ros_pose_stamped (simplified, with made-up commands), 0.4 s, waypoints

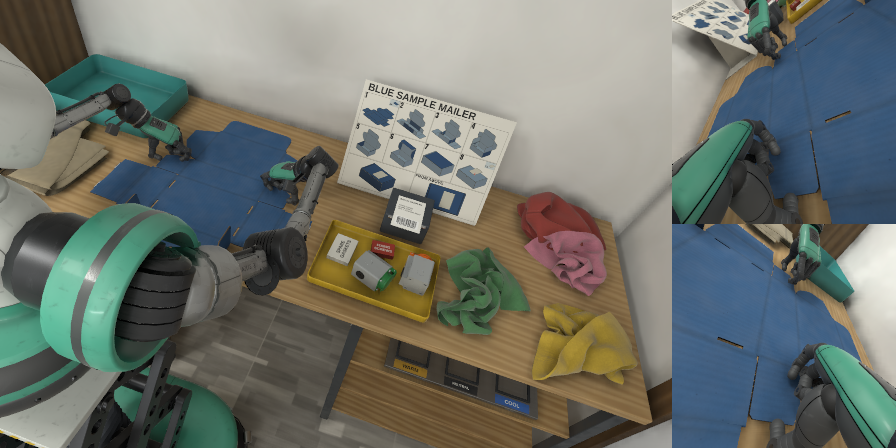R 618 -175 1, 2 6 -100, 31 95 6, 33, tips 14 12 109, 16 77 107, 7 43 74, -10 40 66, -22 39 60. L 626 158 0, 2 -6 -100, -28 96 -7, 32, tips 15 -13 108, 16 -77 108, 6 -44 74, -10 -40 66, -21 -39 59. Base. Camera -169 -460 854, 66 9 -75, 28 -95 14
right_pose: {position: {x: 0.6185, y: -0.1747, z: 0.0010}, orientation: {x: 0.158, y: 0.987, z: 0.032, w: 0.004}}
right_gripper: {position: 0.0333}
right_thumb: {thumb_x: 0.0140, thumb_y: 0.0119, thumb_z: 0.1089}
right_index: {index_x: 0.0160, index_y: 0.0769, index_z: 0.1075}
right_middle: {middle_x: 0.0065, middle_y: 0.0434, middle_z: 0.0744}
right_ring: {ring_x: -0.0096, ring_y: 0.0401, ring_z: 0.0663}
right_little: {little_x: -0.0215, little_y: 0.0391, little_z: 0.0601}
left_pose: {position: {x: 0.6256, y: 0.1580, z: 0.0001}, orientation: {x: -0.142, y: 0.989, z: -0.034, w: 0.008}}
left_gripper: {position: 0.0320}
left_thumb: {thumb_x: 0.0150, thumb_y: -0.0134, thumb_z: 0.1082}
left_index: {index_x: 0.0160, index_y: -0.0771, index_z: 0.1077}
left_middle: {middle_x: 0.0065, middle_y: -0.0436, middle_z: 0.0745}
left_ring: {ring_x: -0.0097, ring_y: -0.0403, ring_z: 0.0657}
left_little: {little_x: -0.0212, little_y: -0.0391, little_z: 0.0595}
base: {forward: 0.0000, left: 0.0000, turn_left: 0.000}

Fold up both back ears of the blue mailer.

right_pose: {position: {x: 0.6190, y: -0.1589, z: 0.0310}, orientation: {x: 0.150, y: 0.988, z: 0.038, w: 0.008}}
right_gripper: {position: 0.0161}
right_thumb: {thumb_x: 0.0186, thumb_y: 0.0211, thumb_z: 0.1041}
right_index: {index_x: 0.0157, index_y: 0.0770, index_z: 0.1075}
right_middle: {middle_x: 0.0066, middle_y: 0.0435, middle_z: 0.0745}
right_ring: {ring_x: -0.0097, ring_y: 0.0396, ring_z: 0.0661}
right_little: {little_x: -0.0214, little_y: 0.0391, little_z: 0.0601}
left_pose: {position: {x: 0.6252, y: 0.1422, z: 0.0301}, orientation: {x: -0.143, y: 0.989, z: -0.039, w: 0.007}}
left_gripper: {position: 0.0170}
left_thumb: {thumb_x: 0.0182, thumb_y: -0.0204, thumb_z: 0.1048}
left_index: {index_x: 0.0156, index_y: -0.0772, index_z: 0.1077}
left_middle: {middle_x: 0.0065, middle_y: -0.0437, middle_z: 0.0746}
left_ring: {ring_x: -0.0105, ring_y: -0.0399, ring_z: 0.0657}
left_little: {little_x: -0.0205, little_y: -0.0386, little_z: 0.0595}
base: {forward: 0.0000, left: 0.0004, turn_left: 0.000}
